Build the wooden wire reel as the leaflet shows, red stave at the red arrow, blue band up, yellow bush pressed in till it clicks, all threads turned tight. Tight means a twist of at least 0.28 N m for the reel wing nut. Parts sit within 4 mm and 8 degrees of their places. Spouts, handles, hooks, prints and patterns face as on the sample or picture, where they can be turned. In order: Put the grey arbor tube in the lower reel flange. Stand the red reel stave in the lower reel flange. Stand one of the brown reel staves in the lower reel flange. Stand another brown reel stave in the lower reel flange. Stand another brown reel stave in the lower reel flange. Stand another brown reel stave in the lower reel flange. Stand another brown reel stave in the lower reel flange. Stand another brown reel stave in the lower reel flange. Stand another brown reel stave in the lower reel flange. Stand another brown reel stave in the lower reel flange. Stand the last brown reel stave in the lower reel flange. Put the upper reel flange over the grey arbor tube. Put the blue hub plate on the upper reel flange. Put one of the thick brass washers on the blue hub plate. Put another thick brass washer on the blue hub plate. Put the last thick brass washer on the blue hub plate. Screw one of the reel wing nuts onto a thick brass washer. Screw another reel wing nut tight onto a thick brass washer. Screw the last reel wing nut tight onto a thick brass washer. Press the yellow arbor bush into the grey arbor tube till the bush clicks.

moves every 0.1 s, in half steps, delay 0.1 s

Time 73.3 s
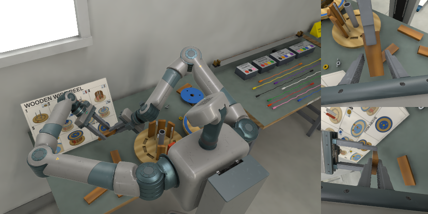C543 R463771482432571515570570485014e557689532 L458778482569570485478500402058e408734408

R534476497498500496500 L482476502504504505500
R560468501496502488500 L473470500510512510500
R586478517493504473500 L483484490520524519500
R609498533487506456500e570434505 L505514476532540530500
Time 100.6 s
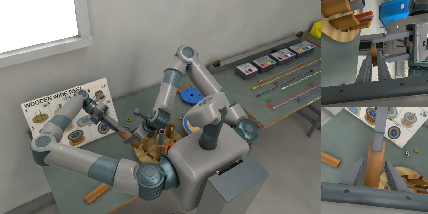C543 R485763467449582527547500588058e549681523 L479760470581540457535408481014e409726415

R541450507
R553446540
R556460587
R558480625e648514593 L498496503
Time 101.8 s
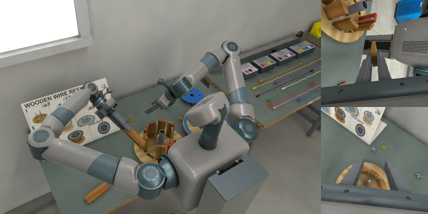C543 R512754513449582526546500589058e611687548 L489754468570561463555421475014e410713415

R618498621e696556480 L661476494527494559500e576354596
R625498611e690558464 L661474512527492559500e611336620
R629498604e682558451 L658472529529492560500e651322632
R628498593e664556442 L656474547529492560500e689320632
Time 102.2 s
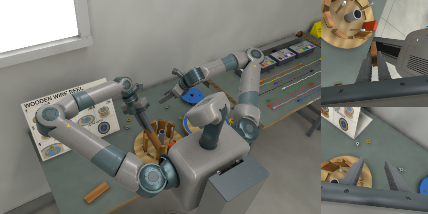C543 R530754533449582526546500589058e643695547 L514751467546585475579448467014e420691428

R620498580e642552439 L651474563530492558500e723328622
R598498562 L638498571528492554500e730362607
R570496543 L619540570525492547500e723408597
R540496526 L588592555520494534500e684464589
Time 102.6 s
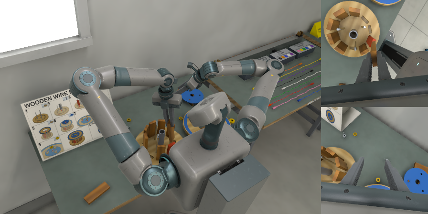C543 R549754547449582526546501589058e668704538 L538747477515598490592482466014e452662448

R518498513 L551634536513496519500e628512582
R505498503 L522652518
L504652505503500502500
L501628498
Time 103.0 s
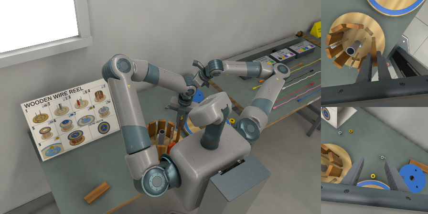C543 R555754551449582527546500589058e673706535 L550764485500600499595500467014e477659462

L501594496
L502558497
hold
hold
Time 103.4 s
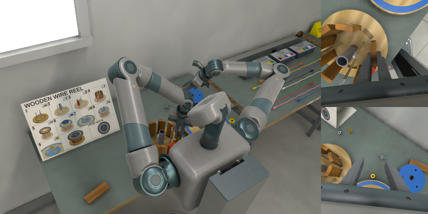C543 R555754551449582527547500588058e674706534 L550782485500600499594500467014e481668470

L498502496
hold
hold
hold
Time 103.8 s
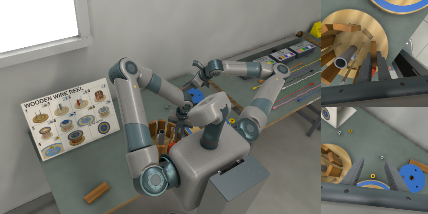C543 R555754551449582527547500588058e673706534 L550784485500600499594500467014e481669470

hold
R496498495 L498498496
L496500495
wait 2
L498498496
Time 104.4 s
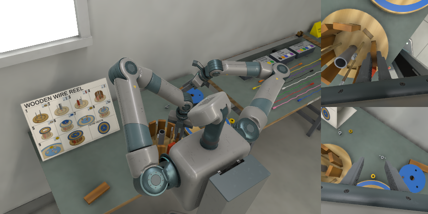C543 R554754551449582527547500588058e673706535 L550784485500600499594500467014e481669470

Le503496500
hold
R498498496
hold
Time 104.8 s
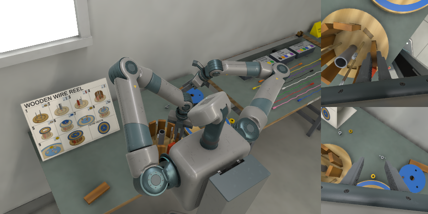C543 R554754551449582527547500588058e673706535 L549784484500600499594500467014e481668470

L500500497
L500504497
L500508497
L500512497
L500512497
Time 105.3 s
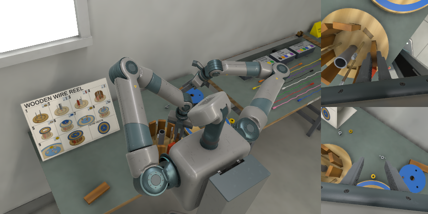C543 R554754551449582527547500588058e673706535 L549784484500600499594500467014e482668470

L498512496
L498512496
hold
L500504497
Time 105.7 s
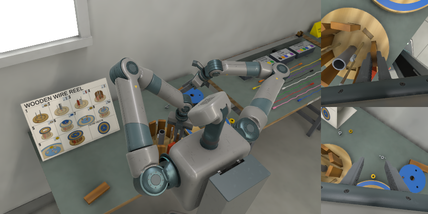C543 R554754551449582527547500588058e673706535 L549787484500600499594500467014e482669471

hold
hold
L500500497500500500510
L500500497500500500508
hold
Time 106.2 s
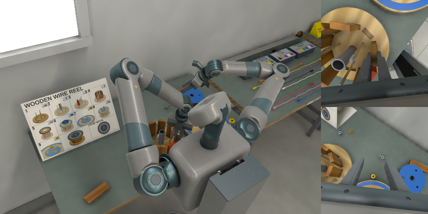C543 R554754551449582527547500588058e673706535 L549787484500600499594500467023e482670471

hold
L500492497
L500480497
R496498492499502502500 L497456498
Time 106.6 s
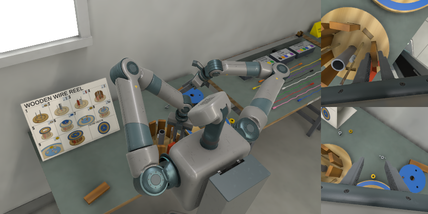C543 R554754551449582527547500588058e673706535 L549787484500600499594500467022e482670472

R488498482496504502500 L495422497
R473498461489510502500 L481394496e457452450
R452500436480518501500 L453374494e429446430
R429502410472526502500 L418374491e401452415
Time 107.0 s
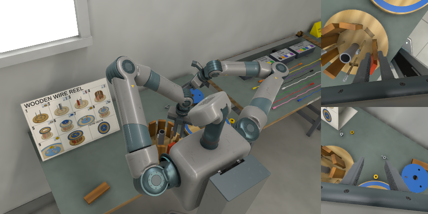C543 R552755548449582526549504587058e672705536 L548775485500600500594500467022e479665467

R409504386464534502500 L383390488e376468405
R398508371460540501500 L357408487e365484397
R394510363456542500500 L346422486500500500500e365496389
R392512359454544502500 L343426486e370506386
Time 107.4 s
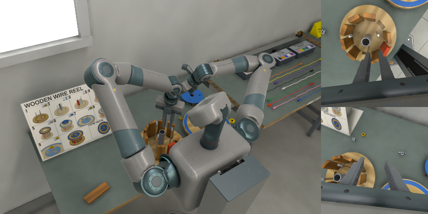C543 R538756530453586519565519574058e654697543 L530758483500600500594500467022e461658452

R392514359453544501500 L343428486e380512383
R393518357454544499500 L343428486e391518381
R392522359454546499500 L340430487e403522382
R392526359455546498500 L340430487e415526385
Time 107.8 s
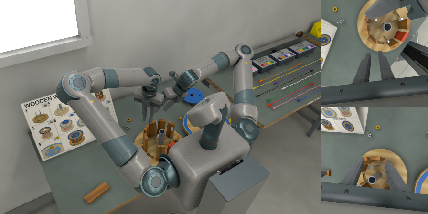C543 R521758508456590508580535549058e625690549 L505746481501600500594499467022e441659432

R393528360456546496500 L340430487e424528392
R393530360456546496500 L347432487e438528402
R395532361456546496500 L359436488e451524416
R394536363457546494504 L384448491
